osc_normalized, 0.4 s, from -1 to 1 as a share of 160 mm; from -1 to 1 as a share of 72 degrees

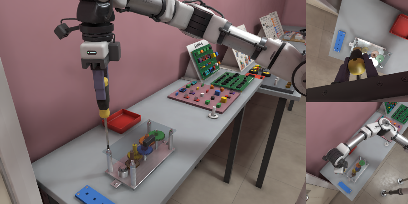R 490 497 1055, 2 0 -100, 80 -60 1, 31. Base. Camera 12 692 1275, 73 -52 -44, -58 -82 1

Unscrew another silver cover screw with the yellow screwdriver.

[0.005, -0.001, 0.045, -0.002, 0.002, 0.296, 0.61, 0.000, 0.000, 0.000]
